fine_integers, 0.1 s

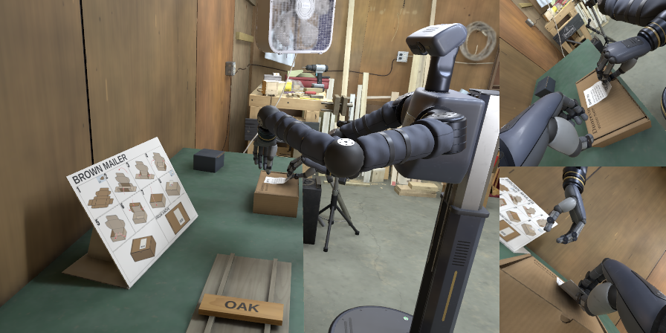R 488 -38 110, 77 -6 -64, 64 7 76, 0, tips 15 41 123, 20 52 125, 4 51 125, -12 45 120, -28 48 109. L 560 90 169, -1 2 -100, -17 99 2, 25, tips 15 -26 124, 21 -67 125, 4 -67 125, -13 -68 122, -28 -69 109. Base. Camera 417 1315 579, 16 -94 -31, -98 -19 6
48796,-3767,10978,16379,17147,7044,0,1529,4136,12309,2007,5178,12509,403,5107,12491,-1212,4512,12024,-2796,4847,10939,56033,8953,16922,2651,-31265,-319,2522,1483,-2647,12445,2100,-6666,12508,423,-6673,12505,-1286,-6772,12188,-2791,-6914,10903,0,0,0

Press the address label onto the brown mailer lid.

49133,-4207,10909,16233,17322,7130,0,1744,5644,11704,2021,4080,12054,447,4539,12208,-1200,4410,11970,-2789,4844,10939,56343,5530,16526,2627,-31264,-325,2524,1514,-2632,12377,2098,-6685,12512,424,-6692,12512,-1287,-6692,12189,-2782,-6901,10901,1,2,0
